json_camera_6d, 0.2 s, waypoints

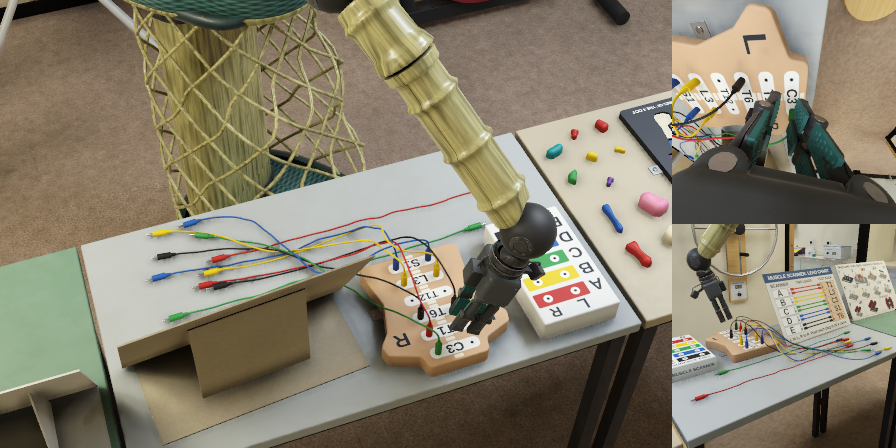R 222 157 1677, -31 64 71, -1 74 -67, 20. Camera 1464, -2 -67 -74
{"arm": {"position": [0.222, 0.157, 1.677], "rotation": [0.951, 0.211, 0.224, -0.008, 0.743, -0.670], "gripper": 0.020}}

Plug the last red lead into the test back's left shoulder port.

{"arm": {"position": [0.235, 0.101, 1.690], "rotation": [0.990, 0.073, 0.121, 0.027, 0.744, -0.668], "gripper": 0.020}}
